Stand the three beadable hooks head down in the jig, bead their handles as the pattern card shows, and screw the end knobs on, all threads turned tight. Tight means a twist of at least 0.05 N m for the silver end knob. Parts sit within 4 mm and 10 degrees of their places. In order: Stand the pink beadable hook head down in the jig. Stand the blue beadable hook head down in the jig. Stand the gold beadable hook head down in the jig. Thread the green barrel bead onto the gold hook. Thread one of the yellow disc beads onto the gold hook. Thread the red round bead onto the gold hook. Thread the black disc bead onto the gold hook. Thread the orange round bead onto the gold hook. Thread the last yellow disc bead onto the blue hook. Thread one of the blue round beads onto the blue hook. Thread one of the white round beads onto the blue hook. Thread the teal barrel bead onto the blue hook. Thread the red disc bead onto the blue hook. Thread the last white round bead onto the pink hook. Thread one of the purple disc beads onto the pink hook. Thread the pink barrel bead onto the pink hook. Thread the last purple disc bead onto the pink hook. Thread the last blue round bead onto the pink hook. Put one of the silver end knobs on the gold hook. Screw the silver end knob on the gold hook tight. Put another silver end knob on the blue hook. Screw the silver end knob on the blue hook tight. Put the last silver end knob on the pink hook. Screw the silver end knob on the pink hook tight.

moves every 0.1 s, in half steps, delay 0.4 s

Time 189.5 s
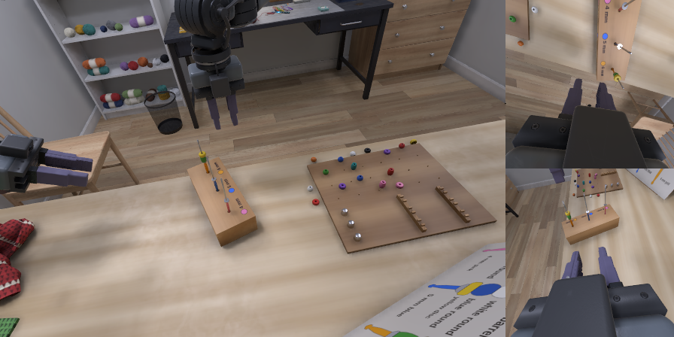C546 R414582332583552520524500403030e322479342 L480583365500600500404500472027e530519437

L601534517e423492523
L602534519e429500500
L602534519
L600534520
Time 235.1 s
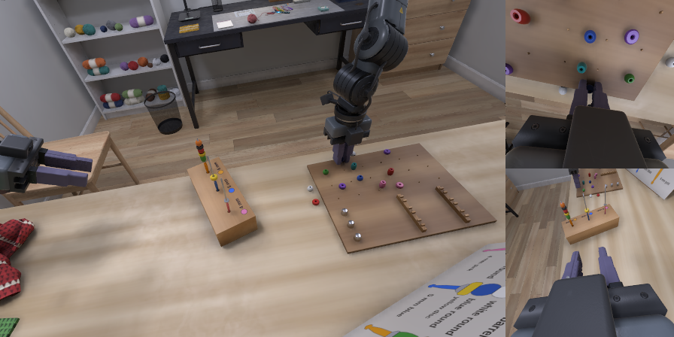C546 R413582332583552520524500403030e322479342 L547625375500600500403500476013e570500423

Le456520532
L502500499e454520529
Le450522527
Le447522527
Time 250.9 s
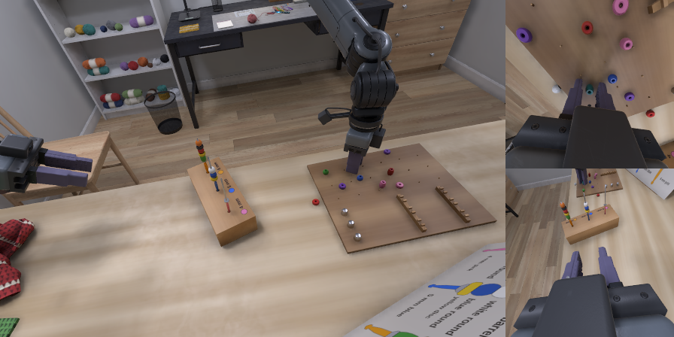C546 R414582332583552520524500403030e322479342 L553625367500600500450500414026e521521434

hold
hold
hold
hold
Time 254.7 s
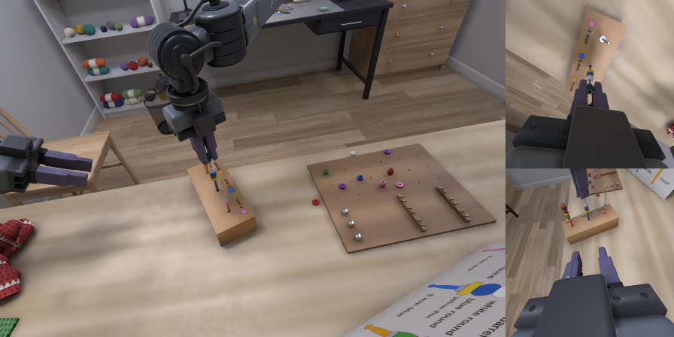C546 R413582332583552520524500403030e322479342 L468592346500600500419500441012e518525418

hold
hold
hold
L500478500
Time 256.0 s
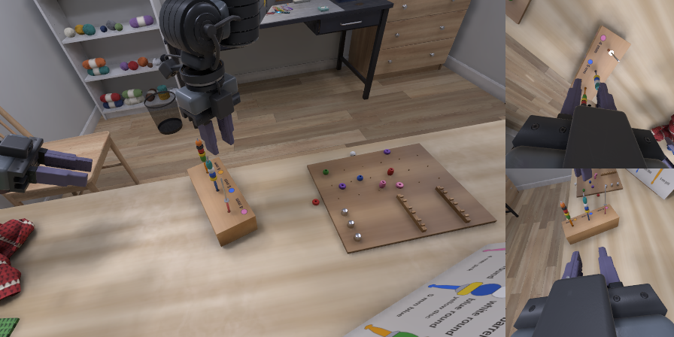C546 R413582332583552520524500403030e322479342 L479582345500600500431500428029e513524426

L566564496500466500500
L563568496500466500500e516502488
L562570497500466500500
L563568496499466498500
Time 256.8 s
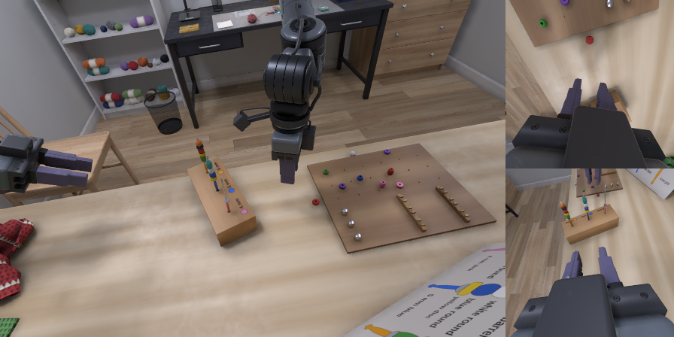C546 R414582332583552520524500403030e322479342 L512606343499600500477500403029e516523429

L517518499
L504504499500498500500
hold
hold
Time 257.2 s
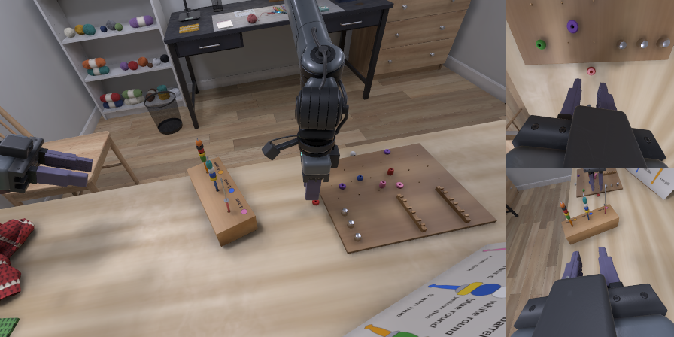C546 R414582332583552520524500403030e322479342 L523619342500600500497500400029e517524424

L501516502
L501532502
L500536500
L500532500
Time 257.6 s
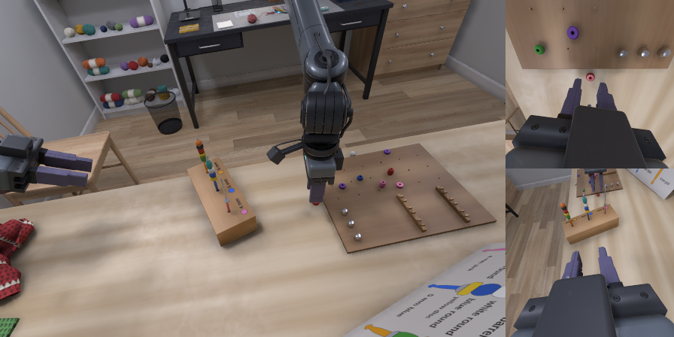C546 R413582332583552520524500403030e322479342 L524620342500600500499500400029e517525422

L500518500
hold
L500500500
L500500500500500500471
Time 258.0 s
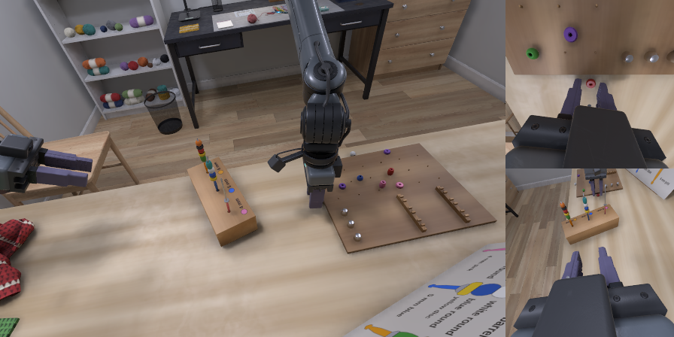C546 R413582332583552520524500403030e322479342 L524626343500600500499500400029e518525420

hold
hold
hold
hold
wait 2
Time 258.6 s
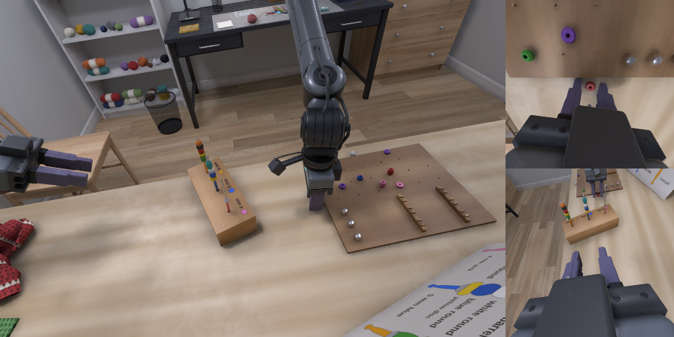C546 R413582332583552520524500403030e322479342 L525628342500600500499500400029e518525419

hold
L500476500500504500500
L497446500500508500500e504496527
L488422502500518500500
L476408501500530500500
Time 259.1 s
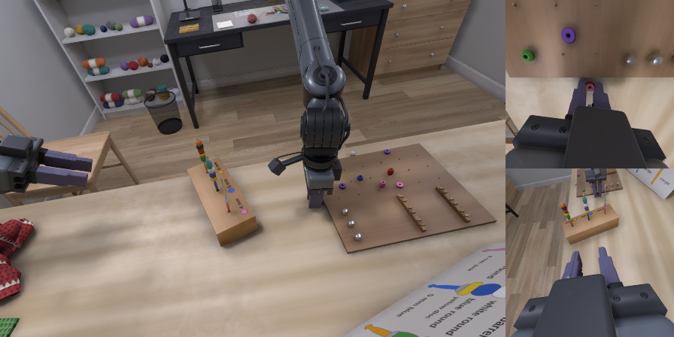C546 R413582332583552520524500403030e322479342 L525628342500600500499500400016e518525419

L456410502500536500500
L438418503502538499500
L427424504502538499500
L420428505501538502500
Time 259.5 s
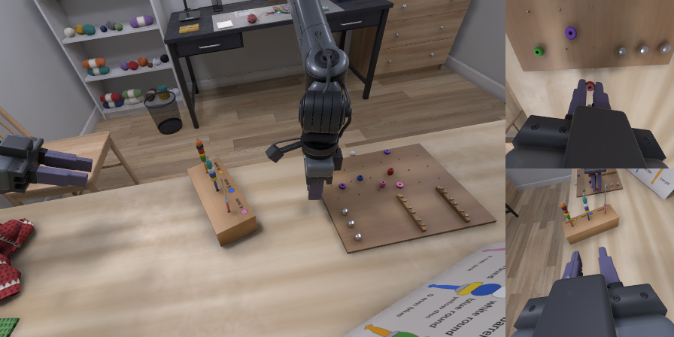C546 R414582332583552520524500403030e322479342 L524617343500600500492500400016e518524424

L417432505501538502500
L414436504500536500500
L411448507500536500500
L404462508501538502500
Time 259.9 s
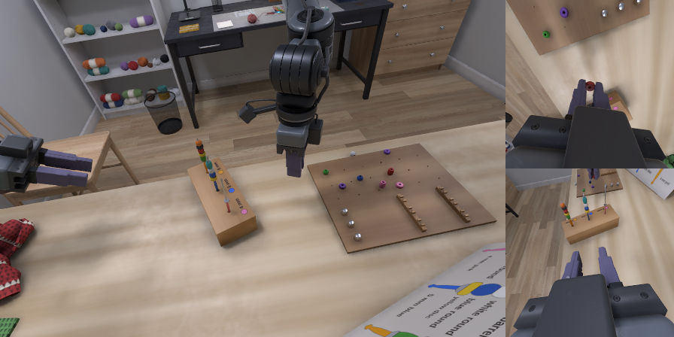C546 R413582332583552520524500403030e322479342 L511599343501600500464500407016e516523430

L397480505501538502500
L398496504500534500500
L420506505500526500500
L444506504501518502500
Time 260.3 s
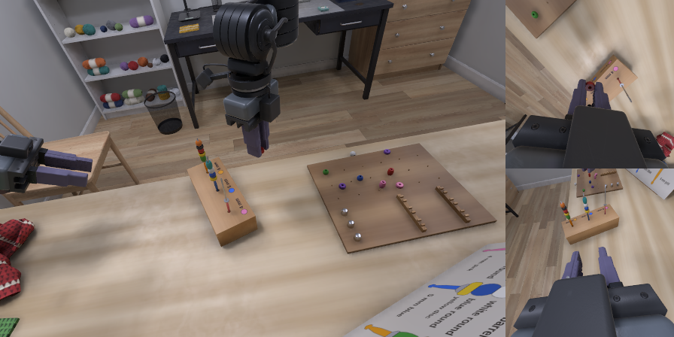C546 R414582332583552520524500403030e322479342 L492585345501600500439500420016e513523431

L470504504
hold
hold
L500500500
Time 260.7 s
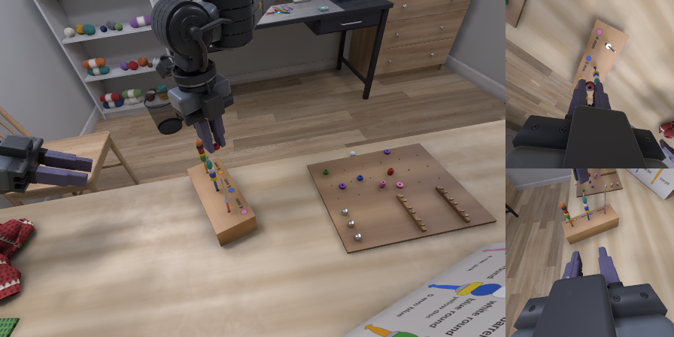C546 R413582332583552520524500403030e322479342 L472583346501600500421501438016e514525423

hold
hold
L499512498
L496522498
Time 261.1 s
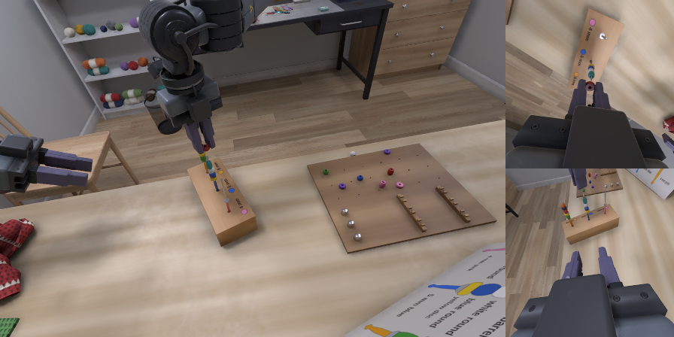C546 R414582332583552520524500403030e322479342 L468583346500600500419500441016e513525422

L497524500
L499524498
L500524500
L503522500500500500511
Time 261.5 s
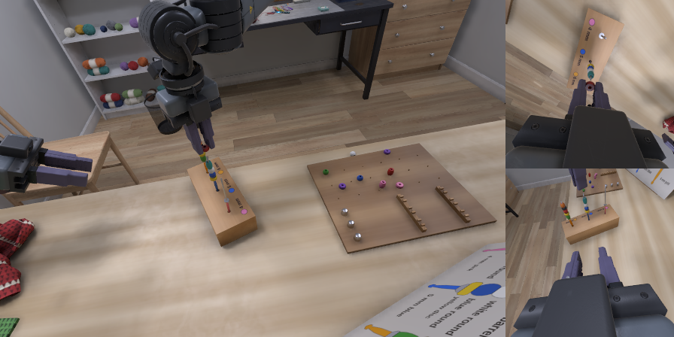C546 R413582332583552520524500403030e322479342 L468584346500600500419500441016e514525421

L504514499
hold
hold
hold
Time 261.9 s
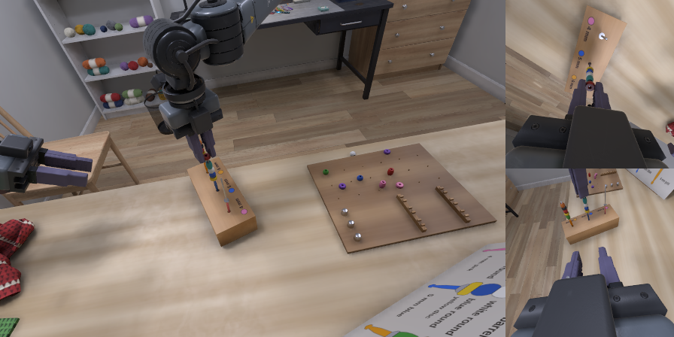C546 R413582332583552520524500403030e322479342 L467590346500600500419500441016e516525419

hold
hold
hold
L498478501
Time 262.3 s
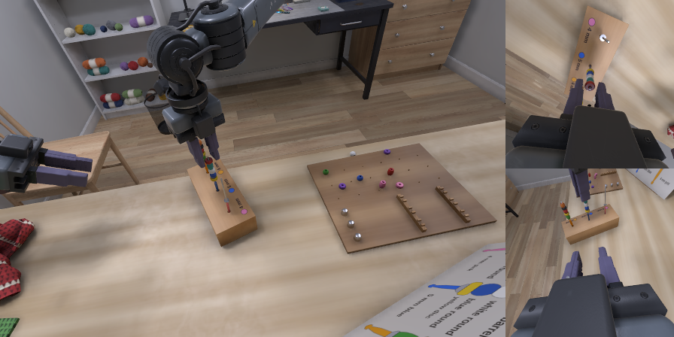C546 R413582332583552520524500403030e322479342 L468592346500600500419501441027e517525418

L505456503501502502500
L532454515505508503500e445494546
L564466526511512504500e428488560
L584486535514512504500
L591506540514512504500
L592520539515512503500
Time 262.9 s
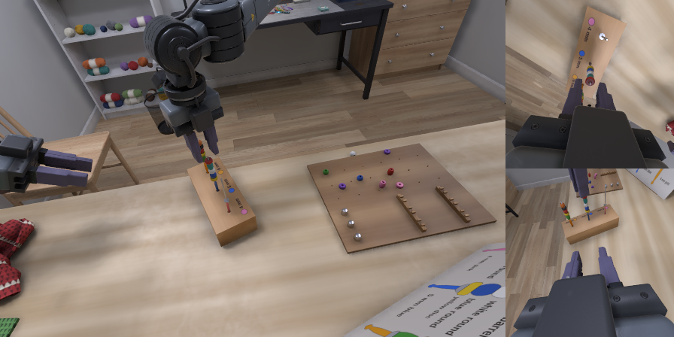C546 R413582332583552520524500403030e322479342 L468587346500600501419500441027e514525421

L591528537515514503500
L587536538514514504500
L585542537514512504500
L584546535514512504500
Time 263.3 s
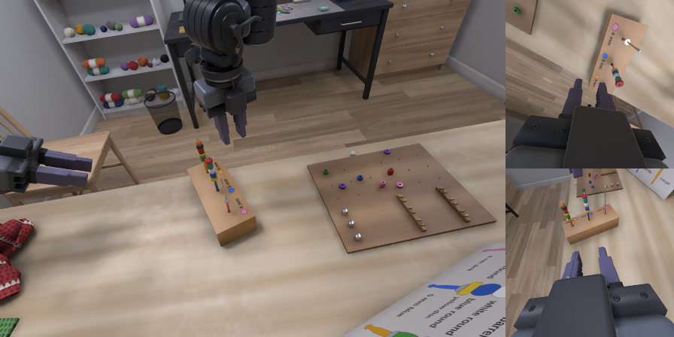C546 R413582332583552520524500403030e322479342 L485583353496599510414501449027e499522433

L583544534514514504500
L584544535514514504500
L584544535514512504500
L584544535511512504500
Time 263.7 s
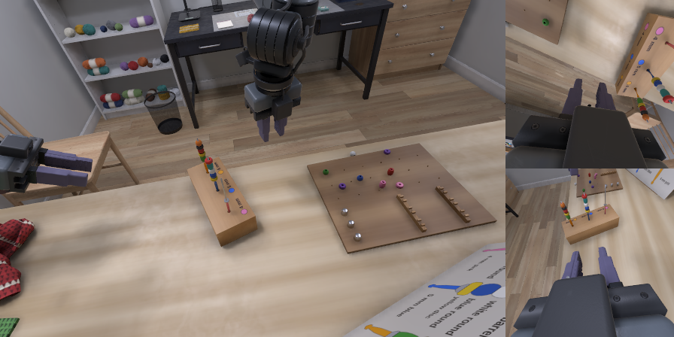C546 R413582332583552520524500403030e322479342 L504591362493598521409503458027e492520433

L583544534511514504500
L584542535514514504500
L583542534514512504500
L583542534514512504500
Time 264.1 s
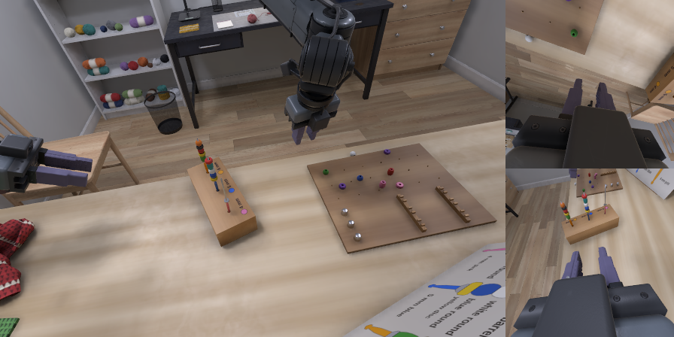C546 R413582332583552520524500403030e322479342 L523601370492594532405503468027e497523428

L580540533512512506500e584500474
L564532526508510504500
L544522516506506501500
L520512509
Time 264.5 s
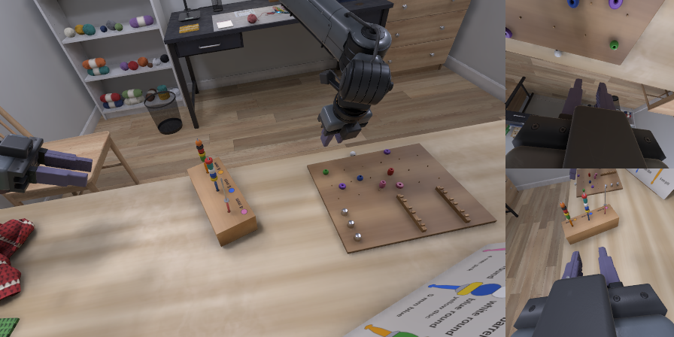C546 R413582332583552520524500403030e322479342 L541610378492590542403501478027e510525423

hold
hold
hold
hold
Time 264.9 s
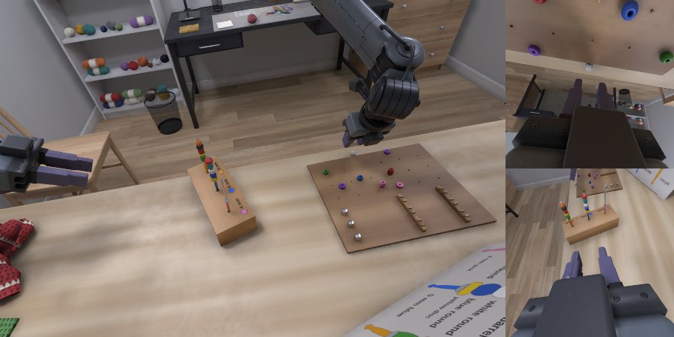C546 R414582332583552520524500403030e322479342 L556618384492587549401500485027e525524419

hold
L497500500
hold
L499500498
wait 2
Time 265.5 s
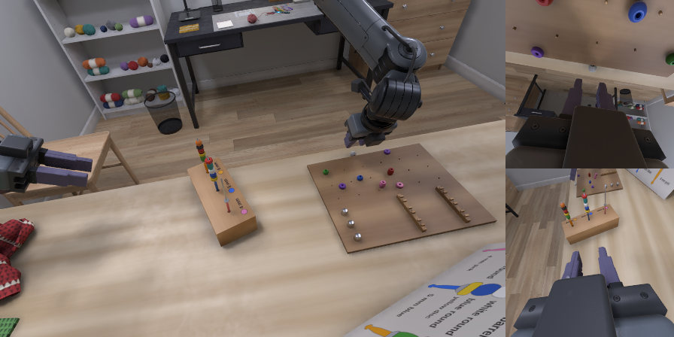C546 R413582332583552520524500403030e322479342 L556618384493587549401500485027e525524419

L500516500500498500500
L501532502
L501536502500498500500
L500530500
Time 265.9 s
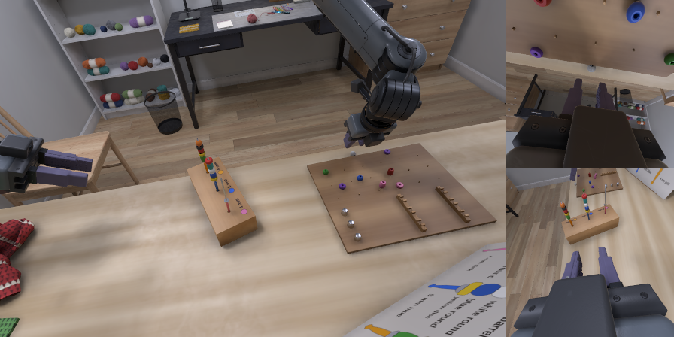C546 R413582332583552520524500403030e322479342 L556618384493587549401500485027e525524419

L499518498
hold
hold
L502500499498500501473
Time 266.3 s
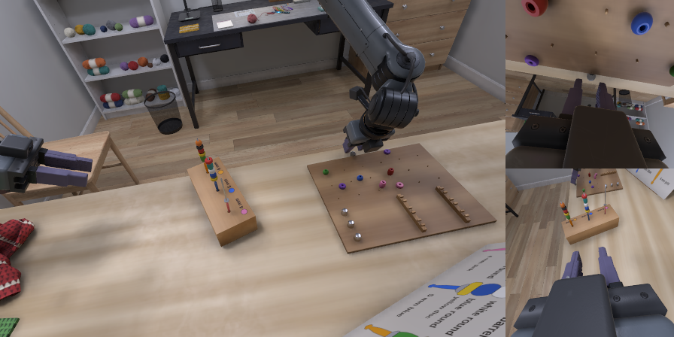C546 R414582332583552520524500403030e322479342 L556624384492587550401500484027e529523417

hold
L500500500
hold
hold
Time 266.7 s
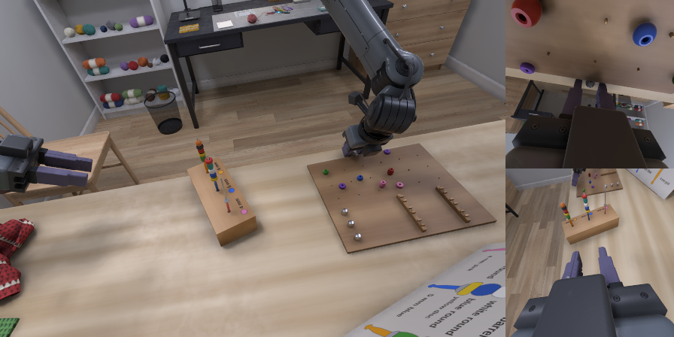C546 R413582332583552520524500403030e322479342 L556626384492587549401500483027e531523416

hold
hold
hold
L499476498497500500500
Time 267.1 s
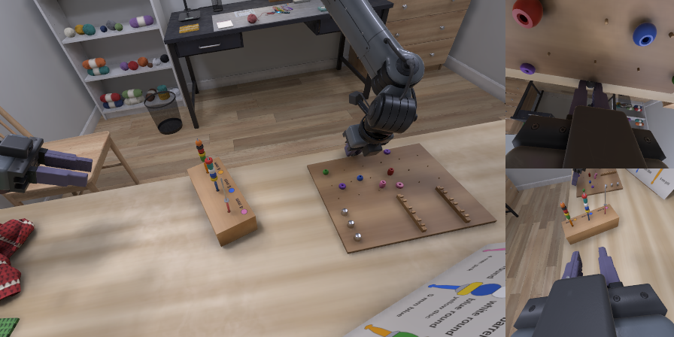C546 R413582332583552520524500403030e322479342 L556626384491587549401500483013e531523416

L498452497491502502500
L492442493481508505500
L486440486472512507500
L474444480468514508500
L463450473467514506500
L453460466467514506500
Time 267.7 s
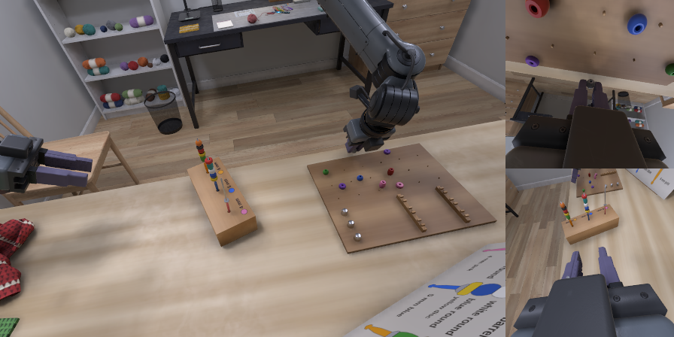C546 R414582332583552520524500403030e322479342 L556621383491588546401499484013e527524419

L445470462465514507500
L441476458465514507500
L441476458465512507500
L441476458463512509500
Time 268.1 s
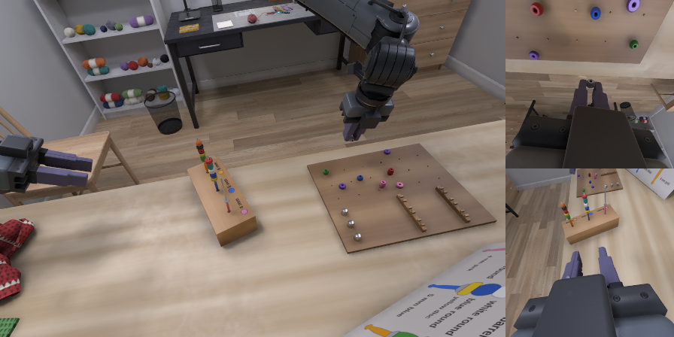C546 R413582332583552520524500403030e322479342 L550608378491596524400491495013e511524426

L439476459463514509500
L440476456465514507500
L440476456465514507500
L439474459463514509500
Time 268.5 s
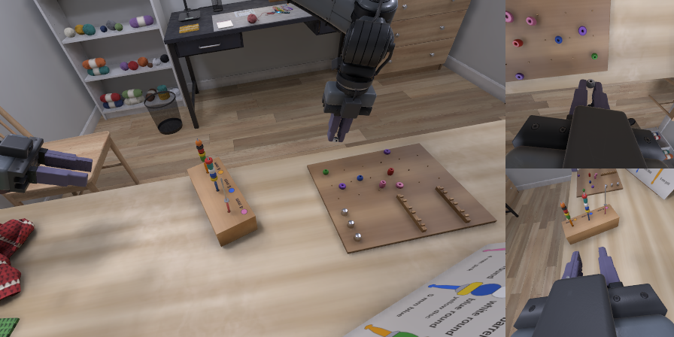C546 R413582332583552520524500403030e322479342 L538602369487599500401487508013e501522433

L440474460462512507500
L439474459464512506500
L439474459465514507500
L439474459465514507500
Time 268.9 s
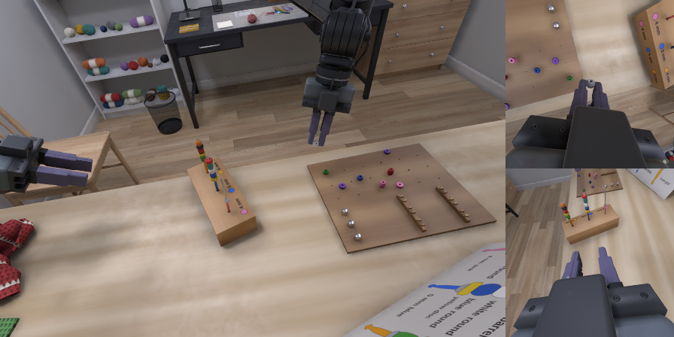C546 R413582332583552520524500403030e322479342 L524597360480595476404485523013e496518441

L439476462465512507500e470492501
L438480460465512507500e473494496
L436482459465514507500e497498502
L438486460465514507500e515500506
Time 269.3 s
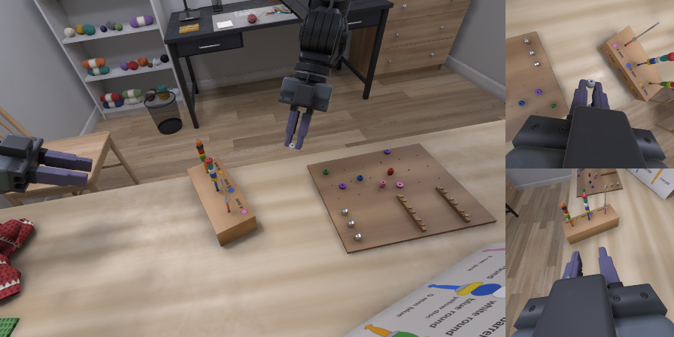C546 R413582332583552520524500403030e322479342 L511591351471584454408488536013e490515445

L437492463465512507500e510506497
L435496463465512507500e503510485
L437498463467514506500e504514473
L447500468473512504500
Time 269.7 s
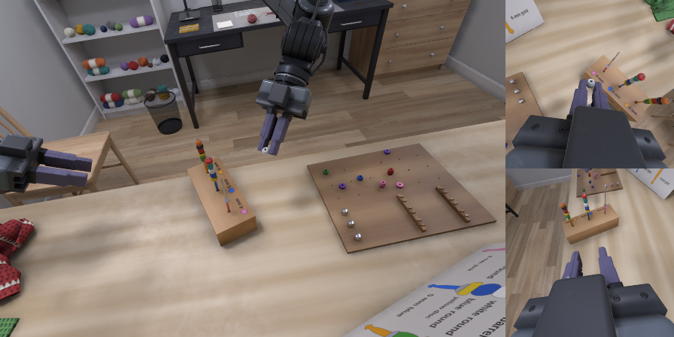C546 R413582332583552520524500403030e322479342 L497586342461567437412494548013e486514445

L456502474480508503500
L474502487490504503500
L492500496
hold
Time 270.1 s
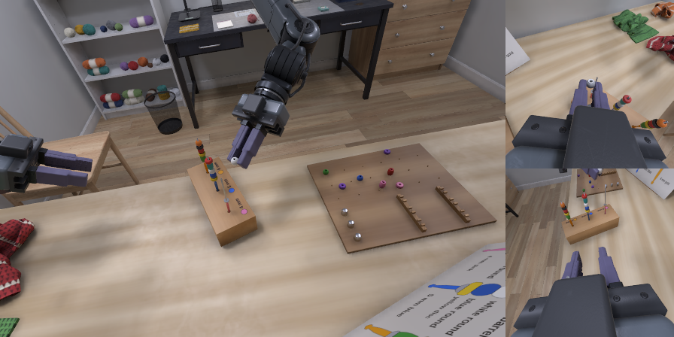C546 R413582332583552520524500403030e322479342 L483585333451546426418504557013e488516442

hold
L499500498500512500500
L499500498500524500500
L503500498500530500500
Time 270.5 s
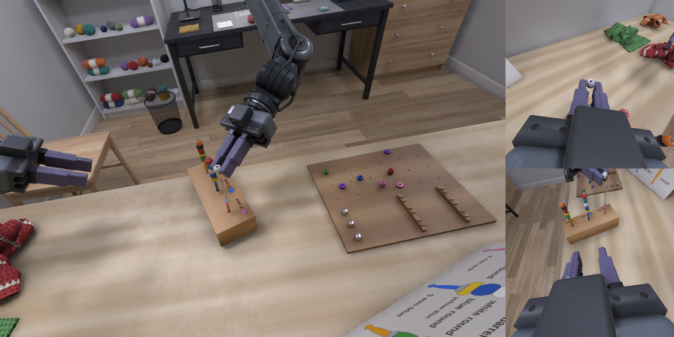C546 R413582332583552520524500403030e322479342 L477585330447538424420508559013e488517439

L500500500500534500500
L499500498500536500500
L500500497500536500500
L502498499500536500500
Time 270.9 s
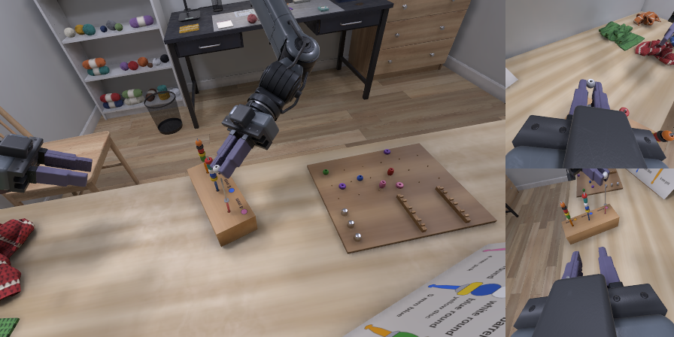C546 R413582332583552520524500403030e322479342 L477585330441538429425508566013e494519437

L503500500500534500500e577508446
L501500502500530500500e578502451
L501500502500526500500e565496456
hold
